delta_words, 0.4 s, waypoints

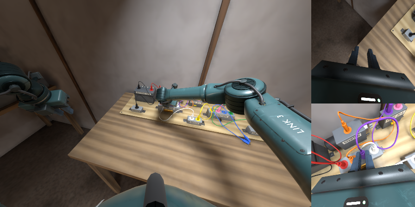R 107 426 548, 36 71 61, 87 0 -50, 13. L -379 296 322, -11 90 42, 96 -1 26, 26. Base. Head 0 38. Camera 506, 0 62 79, 100 0 0

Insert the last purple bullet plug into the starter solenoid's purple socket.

R left 1 up 2 near 1 open 15 L right 2 tipaway 0 B500500500
